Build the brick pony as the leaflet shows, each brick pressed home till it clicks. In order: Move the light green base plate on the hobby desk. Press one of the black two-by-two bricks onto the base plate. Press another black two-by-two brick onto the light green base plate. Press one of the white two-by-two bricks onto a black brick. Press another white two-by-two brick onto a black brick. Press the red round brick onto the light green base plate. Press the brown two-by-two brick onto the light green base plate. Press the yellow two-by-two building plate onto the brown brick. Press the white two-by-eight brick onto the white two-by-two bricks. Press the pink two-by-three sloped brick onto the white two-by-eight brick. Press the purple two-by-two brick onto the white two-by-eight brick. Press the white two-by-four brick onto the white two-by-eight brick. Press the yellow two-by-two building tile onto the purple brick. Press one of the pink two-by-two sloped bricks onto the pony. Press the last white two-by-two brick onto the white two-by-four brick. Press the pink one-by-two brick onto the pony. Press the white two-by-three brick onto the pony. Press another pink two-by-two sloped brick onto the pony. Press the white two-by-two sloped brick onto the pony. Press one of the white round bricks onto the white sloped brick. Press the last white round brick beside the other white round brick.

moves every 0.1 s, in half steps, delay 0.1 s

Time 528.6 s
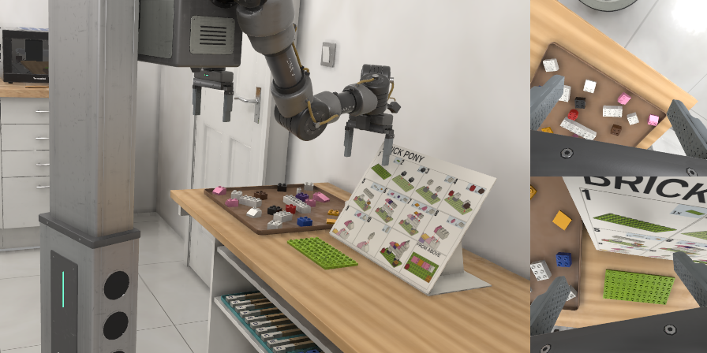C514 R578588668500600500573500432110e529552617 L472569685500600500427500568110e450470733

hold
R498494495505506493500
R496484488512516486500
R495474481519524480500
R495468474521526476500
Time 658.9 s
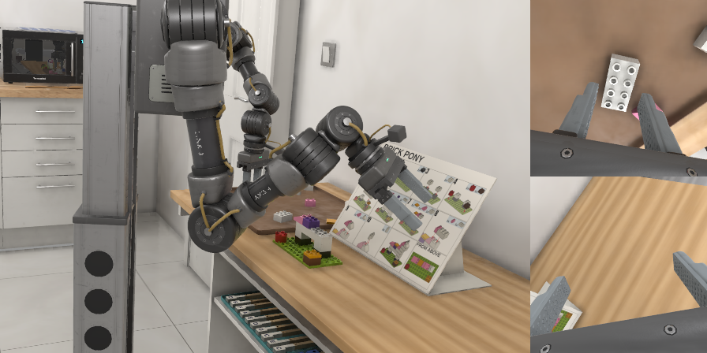C514 R583582532576563483464519409110e488599549 L503632729500600500446500416043e479519768

L501538498
L498542499
L500532500
L500518500
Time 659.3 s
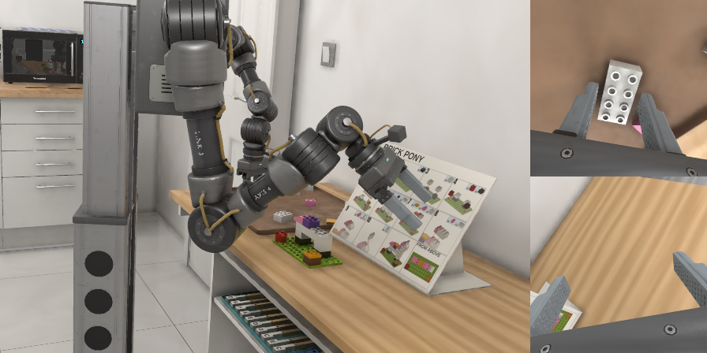C514 R583582532576563483464519409110e488599549 L503639729500600500447500415043e482523767

hold
hold
L500498500500500500460
L500500500500500500460
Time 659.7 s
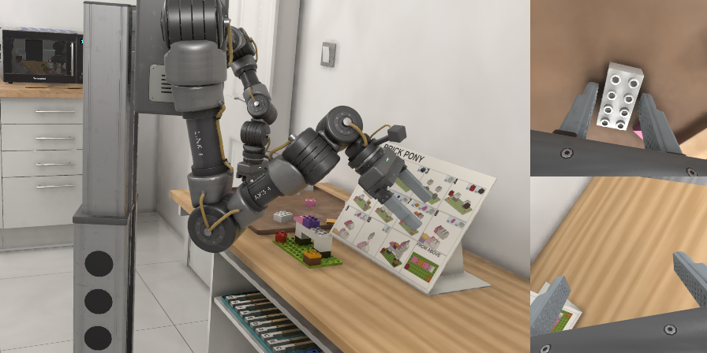C514 R583582532576563483464519409110e488599549 L503640729500600500447500415043e483524767

L500500500500500500460
hold
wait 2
L500474500
L502446494
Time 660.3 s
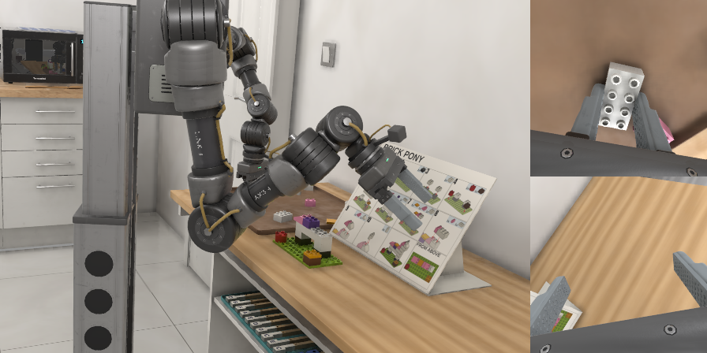C514 R583582532576563483464519409110e488599549 L503640729500600500447500415030e483524767

L512430475500504500500
L523432449500508500500e532482496
L536448422500512500500e579496482
L546468404500514500500e615514463
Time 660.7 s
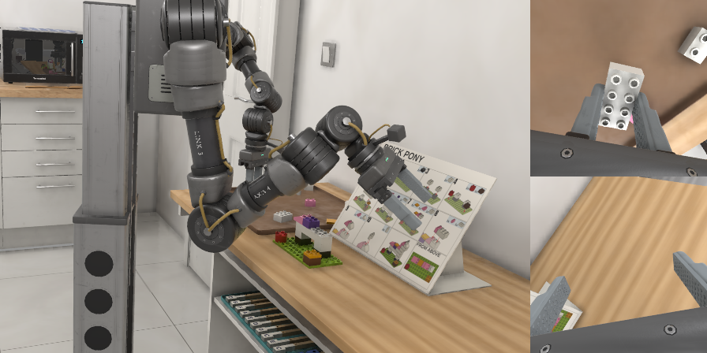C514 R582582532576562483464519409110e488599549 L505628724501600499444500417030e482519768

L549480397502516501500
L547480396500516500500
L547478396500516500500
L545478395500516500500
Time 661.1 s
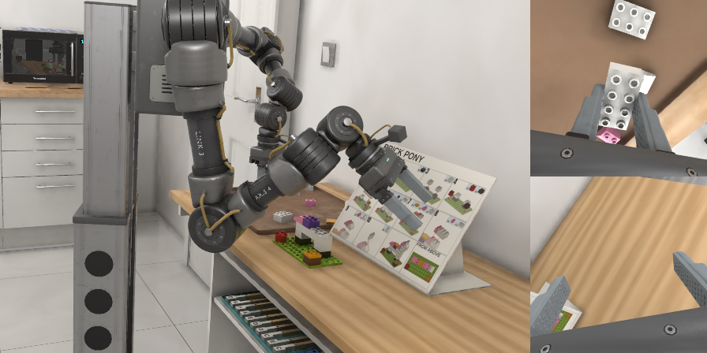C514 R583582532576563483464519409110e488599549 L514623704500600500436500423030e507523758

L547480396500516500500
L549480397500516500500e611494392
L547482396500516500500e600488392
L546482398500516500500
